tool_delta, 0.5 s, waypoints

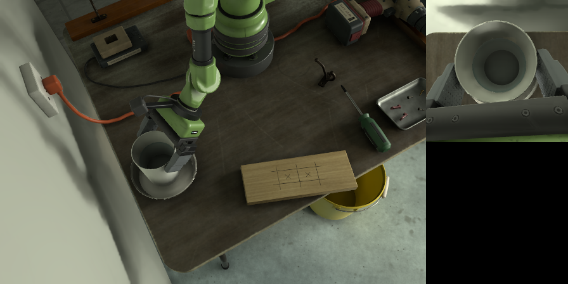R -159 647 344, -57 69 -44, -62 0 79, 94. Camera 1498, -7 87 48, 100 8 0

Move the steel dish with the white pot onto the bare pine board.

R468480449506501473500
